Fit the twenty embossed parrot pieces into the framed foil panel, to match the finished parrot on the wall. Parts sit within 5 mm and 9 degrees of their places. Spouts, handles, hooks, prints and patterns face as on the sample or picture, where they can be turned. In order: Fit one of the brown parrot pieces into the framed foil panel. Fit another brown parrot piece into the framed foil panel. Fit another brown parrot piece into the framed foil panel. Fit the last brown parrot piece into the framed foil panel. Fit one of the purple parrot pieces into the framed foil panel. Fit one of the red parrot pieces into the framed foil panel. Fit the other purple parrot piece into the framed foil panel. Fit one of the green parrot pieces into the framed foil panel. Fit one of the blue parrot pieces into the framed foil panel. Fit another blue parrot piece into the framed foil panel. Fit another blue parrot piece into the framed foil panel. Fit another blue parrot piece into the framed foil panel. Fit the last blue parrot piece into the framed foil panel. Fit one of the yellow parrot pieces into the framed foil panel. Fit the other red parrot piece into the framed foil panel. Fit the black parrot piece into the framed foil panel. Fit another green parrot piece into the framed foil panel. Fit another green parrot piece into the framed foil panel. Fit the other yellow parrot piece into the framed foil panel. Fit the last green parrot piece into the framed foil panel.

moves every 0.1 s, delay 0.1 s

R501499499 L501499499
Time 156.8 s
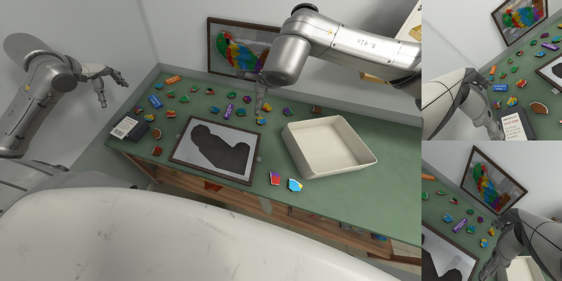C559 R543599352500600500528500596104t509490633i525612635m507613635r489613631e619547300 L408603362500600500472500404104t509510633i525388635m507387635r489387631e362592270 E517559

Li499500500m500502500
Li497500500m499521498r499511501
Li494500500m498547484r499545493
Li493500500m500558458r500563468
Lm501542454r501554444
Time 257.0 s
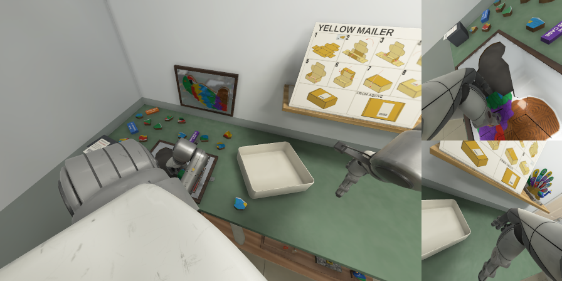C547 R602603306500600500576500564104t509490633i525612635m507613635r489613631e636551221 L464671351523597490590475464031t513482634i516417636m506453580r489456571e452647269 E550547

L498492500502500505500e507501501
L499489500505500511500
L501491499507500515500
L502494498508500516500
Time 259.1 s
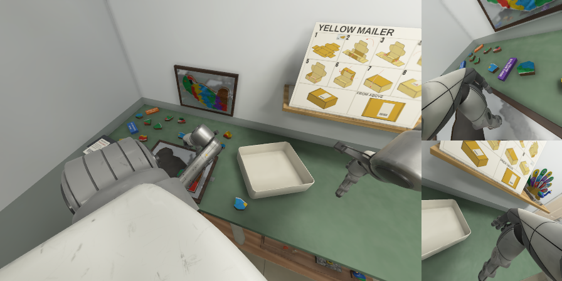C547 R602603306500600500576500564104t509490633i525612635m507613635r489613631e636551221 L477664387499600499562500422038t513486634i516412635m506453580r489456571e448644298 E550547

L522503553501523499500e497485540
L520505546501520499500e498486535
L516505538502517499500
L512505527502513499500
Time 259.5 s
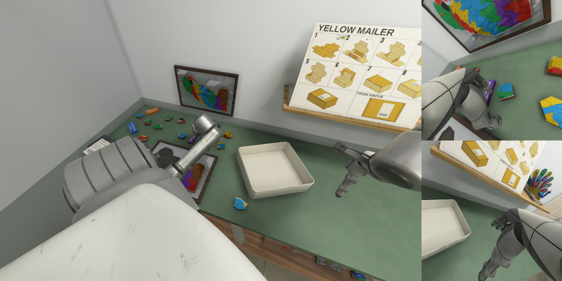C547 R602603306500600500576500564104t509490633i525612635m507613635r489613631e636551221 L487666411499600499531499405038t513486634i516412635m506453580r489456571e447637318 E550547

L508505518501508499500
L504504508501504499500
L501502502501502499500
L500500499
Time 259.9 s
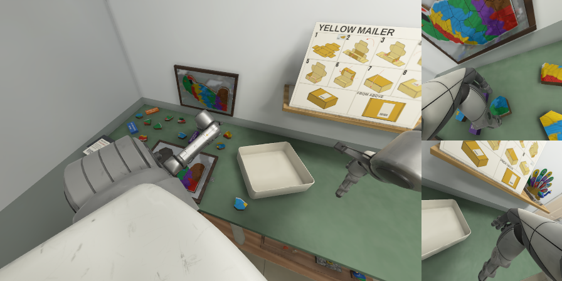C547 R602603306500600500576500564104t509490633i525612635m507613635r489613631e636551220 L490668418499600500521500402038t513486634i516412635m506453580r489456571e447635321 E550547

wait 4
L500498498
hold
hold
hold
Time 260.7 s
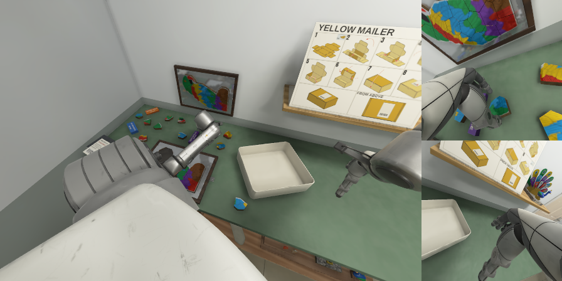C547 R602603306500600500576500564104t509490633i525612635m507613635r489613631e636551221 L490668418500600500520500402038t513486634i516412635m506453580r489456571e447635321 E550547

L500503498
L499507498500501500500
L499511498
L500512498t500497500i500502500
L500510499t501494500i500505500
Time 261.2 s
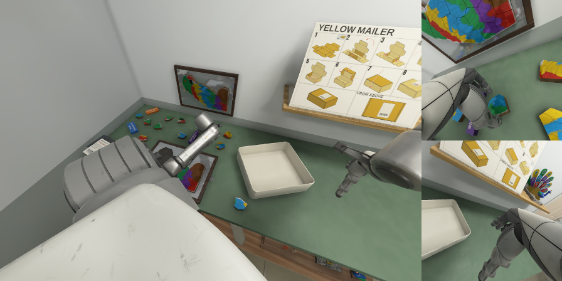C547 R602603306500600500576500564104t509490633i525612635m507613635r489613631e636551221 L490672418500600500520500402038t513486634i516412635m506453580r489456571e447636320 E550547

L500506499t502491500i500508500
L500502499t502490500i500510500
Li500505500
Lt499503500i500502500
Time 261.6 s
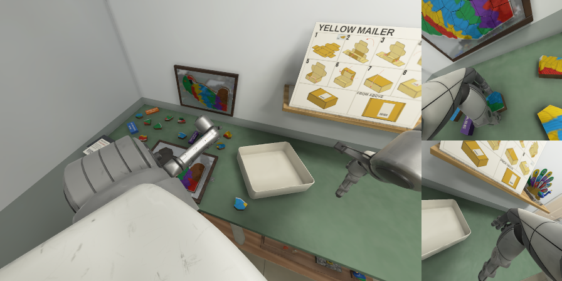C547 R602603306500600500576500564104t509490633i525612635m507613635r489613631e636551221 L490675418500600500520500402026t514478634i516419636m507453580r489456571e447636320 E550547

Lt500499499i501506499m500500498r500500499
Lt500497499i501508499m500500496r500500497
Lt501492499i501508499
L500498498t500492499i500507499m500500497r500500497
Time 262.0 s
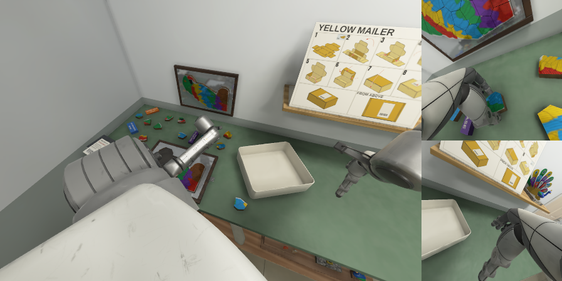C547 R602603306500600500576500564104t509490633i525612635m507613635r489613631e636551221 L490675418500600500520500402027t514480634i517421635m507453577r489456568e447636320 E550547

L500493498t501491499m500500497r500500497
L500487498t500492499m500500497r500500497
L499482498500503500500t501492499m500500497r500500497
L498482496500507500500t501493499m500500497r500499497
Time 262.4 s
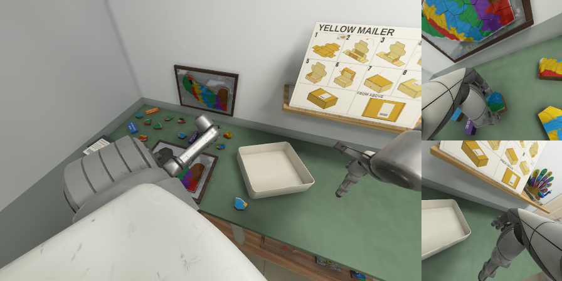C547 R602603306500600500576500564104t509490633i525612635m507613635r489613631e636551221 L490672418500600500519500402026t514480634i516421635m507453573r489456565e447636320 E550547

L496482493500514500500
L494483490500520500500t501493499m500499498r500499498
L492485486500528500500e458486499
L490487483500534499500e449479499
